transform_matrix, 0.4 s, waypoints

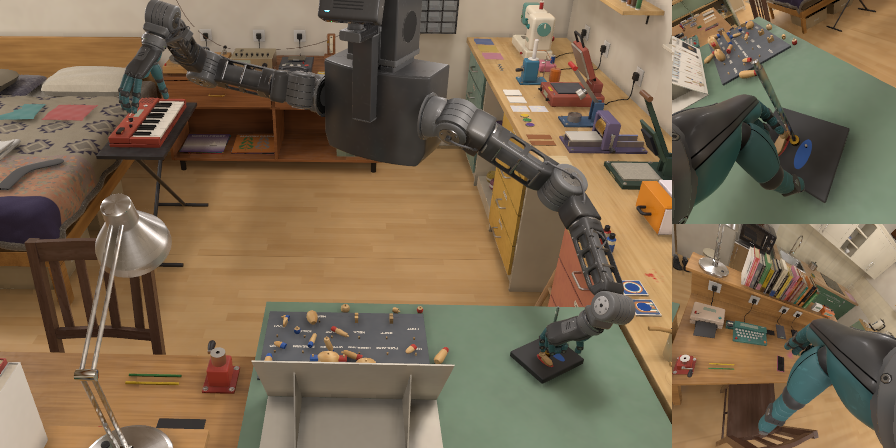R 478 -434 609, 0 0 -100, 100 0 0, 96, tips 15 -12 123, 21 106 124, 4 106 125, -13 107 122. L 213 656 62, -28 5 -96, -33 93 15, 47, tips 15 -4 124, 16 -90 125, 6 -44 75, -10 -40 66. Base. Camera 1553 795 1186, -73 -45 -52, -52 85 0
right matrix: 0.000 1.000 0.000 0.478 1.000 0.000 0.001 -0.434 0.001 0.000 -1.000 0.609; gripper: 0.096; thumb: 0.015 -0.012 0.123; index: 0.021 0.106 0.124; middle: 0.004 0.106 0.125; ring: -0.013 0.107 0.122
left matrix: -0.900 -0.334 -0.282 0.213 -0.362 0.931 0.052 0.656 0.245 0.148 -0.958 0.062; gripper: 0.047; thumb: 0.015 -0.004 0.124; index: 0.016 -0.090 0.125; middle: 0.006 -0.044 0.075; ring: -0.010 -0.040 0.066
base: 0.000 0.000 0.000

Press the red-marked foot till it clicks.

right matrix: 0.000 1.000 -0.001 0.478 1.000 0.000 0.001 -0.434 0.001 -0.001 -1.000 0.609
left matrix: -0.900 -0.334 -0.280 0.213 -0.359 0.932 0.044 0.655 0.247 0.140 -0.959 0.059; index: 0.015 -0.090 0.125; ring: -0.010 -0.039 0.066
